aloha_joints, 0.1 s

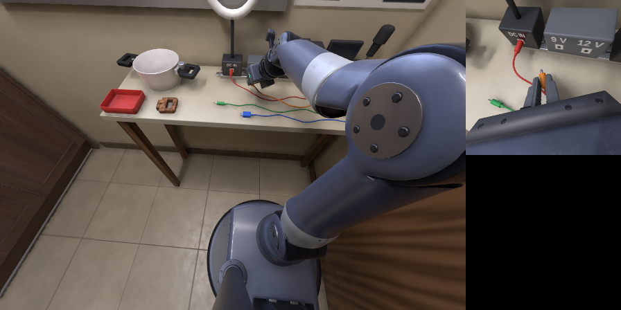R joints -9 12 92 23 38 -34, 551 133 856, 58 33 -75, 50 -87 0, 11. Torso joints 218. Base. Camera 8 159 1228, 51 4 -86, 8 -100 0
[-0.159, 0.216, 1.606, 0.398, 0.662, -0.591, 0.10, 0.218, 0.000, 0.000, 0.000]

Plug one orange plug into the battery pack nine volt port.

[-0.215, 0.222, 1.597, 0.167, 0.603, -0.239, 0.00, 0.218, 0.000, 0.000, 0.000]
